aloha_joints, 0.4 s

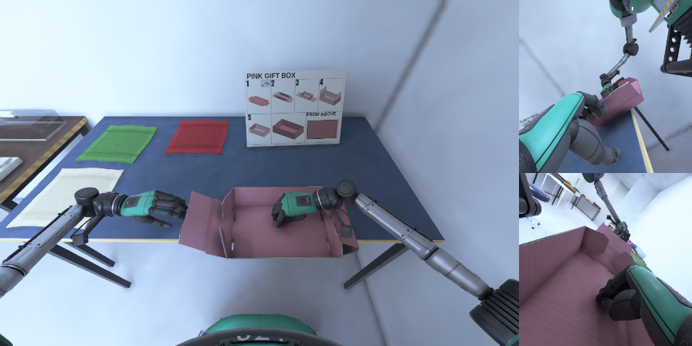R joints 24 38 -42 90 100 -59 -80, 405 -65 15, 1 37 -93, 0 93 37, 0, tips 14 50 121, 23 50 125, 4 49 124, -13 51 122, -27 53 109. L joints 15 47 -20 70 129 -88 -107, 390 250 56, 0 -67 -74, 0 74 -67, 66, tips 15 -6 125, 21 -87 125, 4 -87 125, -13 -87 122, -27 -90 109. Torso joints 301. Base. Head 0 44. Camera 110 0 575, 67 0 -74, 0 -100 0
[0.262, 0.815, -0.349, 1.226, 2.257, -1.538, -1.861, 0.69, 0.015, -0.006, 0.125, 0.021, -0.087, 0.125, 0.004, -0.087, 0.125, -0.013, -0.087, 0.122, -0.027, -0.090, 0.109, 0.418, 0.666, -0.726, 1.564, 1.746, -1.025, -1.396, 0.00, 0.014, 0.050, 0.121, 0.023, 0.050, 0.125, 0.004, 0.049, 0.124, -0.013, 0.051, 0.122, -0.027, 0.053, 0.109, 0.301, 0.000, 0.000, 0.000, 0.000, 0.769]

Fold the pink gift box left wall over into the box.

[0.226, 0.835, -0.362, 1.337, 2.274, -1.459, -1.820, 0.69, 0.015, -0.006, 0.125, 0.021, -0.088, 0.125, 0.004, -0.087, 0.125, -0.013, -0.088, 0.122, -0.027, -0.090, 0.109, 0.415, 0.659, -0.727, 1.547, 1.749, -1.026, -1.408, 0.00, 0.015, 0.051, 0.119, 0.022, 0.045, 0.123, 0.004, 0.047, 0.124, -0.013, 0.051, 0.122, -0.027, 0.053, 0.109, 0.301, 0.000, 0.000, 0.000, 0.003, 0.767]
